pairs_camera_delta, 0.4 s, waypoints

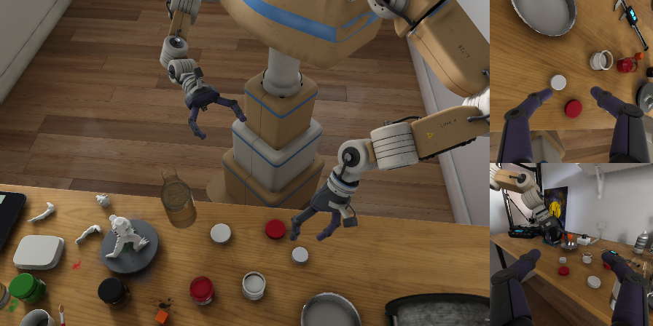R -57 -93 874, 50 71 -50, -87 41 -29, 95, tips 0 -56 146, 0 55 146. L 148 169 817, -34 78 52, -89 -9 -44, 58, tips 0 38 146, 0 -37 147. Camera 882, 0 -57 -82

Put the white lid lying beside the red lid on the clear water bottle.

R: position x=-1 y=+0 z=+0 rotation rx=+0.0 ry=+0.0 rz=-0.1 grip=+1 thumb thumb_x=+0 thumb_y=+0 thumb_z=+1 index index_x=+0 index_y=+0 index_z=+0 | L: position x=-2 y=+16 z=+25 rotation rx=-11.1 ry=+32.7 rz=+10.7 grip=+1 thumb thumb_x=+0 thumb_y=+0 thumb_z=+0 index index_x=+0 index_y=+0 index_z=+0
